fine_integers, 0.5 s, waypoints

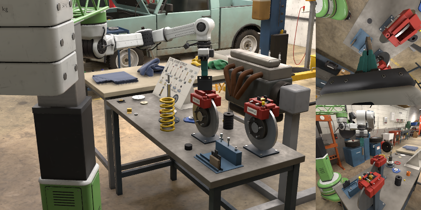R 516 -495 1169, -7 -4 -100, 99 -10 -6, 4. Base. Camera -1431 -501 1665, 94 11 -32, 11 -99 -2
51564,-49487,116923,-23182,-20971,1209,450,0,0,0

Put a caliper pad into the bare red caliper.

63115,-48649,116683,-29901,-10361,1599,16,-3,-7,0
